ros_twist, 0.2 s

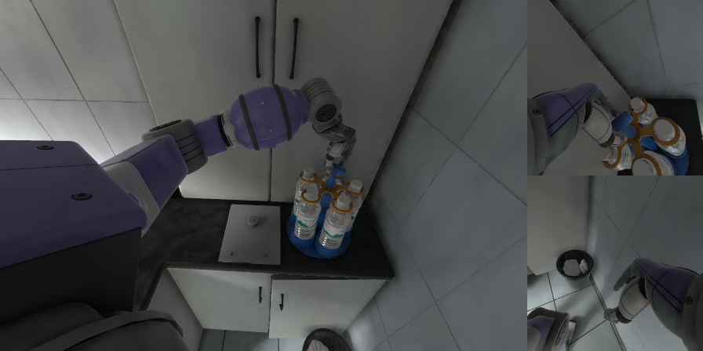R 116 -227 605, -14 24 -96, 95 -25 -20, 25, tips 15 19 125, 15 75 126, 7 44 74, -10 40 66. L 547 201 1089, -2 2 -100, -97 23 3, 23, tips 16 -20 125, 15 -72 125, 7 -44 66, -10 -42 59. Base. Head 40 40. Camera 66 55 1445, 59 49 -64, 64 -77 0

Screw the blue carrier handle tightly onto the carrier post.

right_twist: {linear: {x: 0.000, y: 0.000, z: 0.000}, angular: {x: 0.00, y: 0.00, z: 0.00}}
right_gripper: {position: 0.025}
right_thumb: {thumb_x: 0.000, thumb_y: 0.000, thumb_z: 0.000}
right_index: {index_x: 0.000, index_y: 0.000, index_z: 0.000}
right_middle: {middle_x: 0.000, middle_y: 0.000, middle_z: 0.000}
right_ring: {ring_x: 0.000, ring_y: 0.000, ring_z: 0.000}
left_twist: {linear: {x: 0.000, y: 0.000, z: 0.000}, angular: {x: 0.00, y: 0.00, z: 0.00}}
left_gripper: {position: 0.045}
left_thumb: {thumb_x: -0.003, thumb_y: 0.052, thumb_z: 0.000}
left_index: {index_x: 0.000, index_y: -0.051, index_z: -0.001}
left_middle: {middle_x: -0.005, middle_y: 0.001, middle_z: 0.025}
left_ring: {ring_x: 0.000, ring_y: 0.004, ring_z: 0.015}
cmd_vel: {linear: {x: 0.000, y: 0.000}, angular: {z: 0.00}}
head: {pan: 0.00, tilt: 0.00}
